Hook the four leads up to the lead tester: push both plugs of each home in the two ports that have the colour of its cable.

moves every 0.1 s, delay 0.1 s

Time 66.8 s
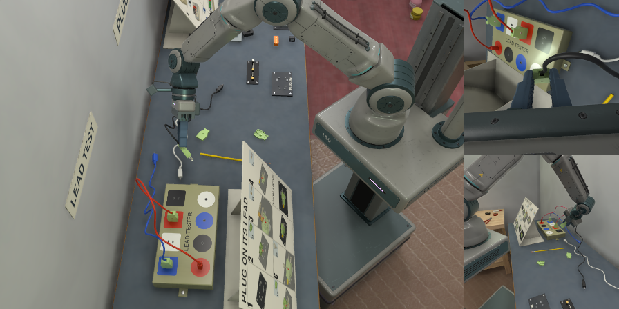C557 R462769433495572431469565570020e524663459

R493499488502486513500
R494500487502486512500
R496501487502486512500
R497502487502486513500
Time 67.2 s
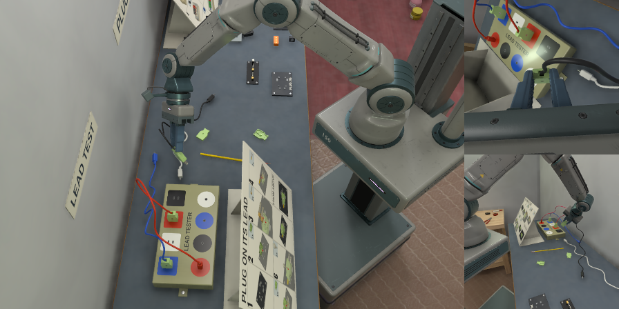C557 R459768428495573432444554562020e523663458

R497503487502486513500
R497504487502486512500
R498504488502486512500
R499505488502486512500
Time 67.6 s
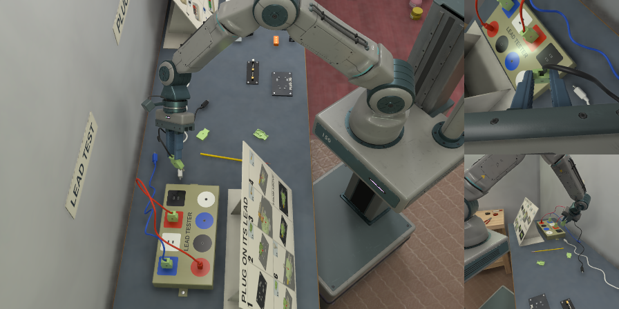C557 R458770422496574433423540549020e522664457

R500506488502486512500
R500506488501486512500
R500506488501486512500
R500507489502486512500
